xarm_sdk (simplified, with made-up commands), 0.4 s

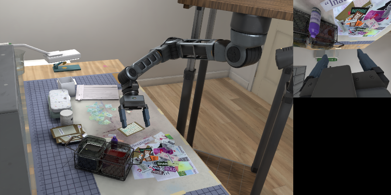R 609 -335 158, 60 50 -62, -71 69 -14, 94. Camera 1564 50 850, -82 -30 -48, -38 92 8
arm.set_servo_cartesian([608.9, -335.0, 157.8, -167.2, 50.3, -124.1])
arm.set_gripper_position(850)

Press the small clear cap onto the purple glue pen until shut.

arm.set_servo_cartesian([606.7, -339.4, 153.5, -166.8, 49.7, -124.6])
